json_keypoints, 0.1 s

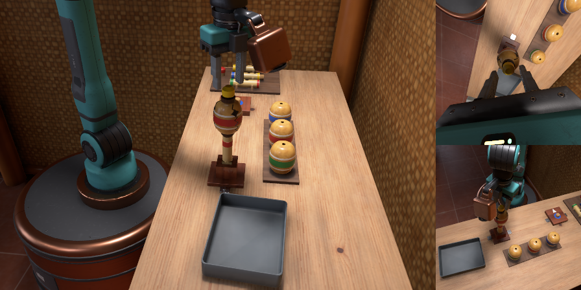R 414 -390 266, 0 0 -100, 93 38 0, 46. Camera 280 -1140 616, 12 82 -56, 99 -15 0
{"arm": {"points": [414.1, -390.9, 386.1, 383.4, -403.0, 266.0, 444.7, -378.0, 266.1]}}

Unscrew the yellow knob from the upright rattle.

{"arm": {"points": [414.5, -390.3, 368.8, 383.0, -401.3, 248.9, 445.5, -379.2, 248.8]}}
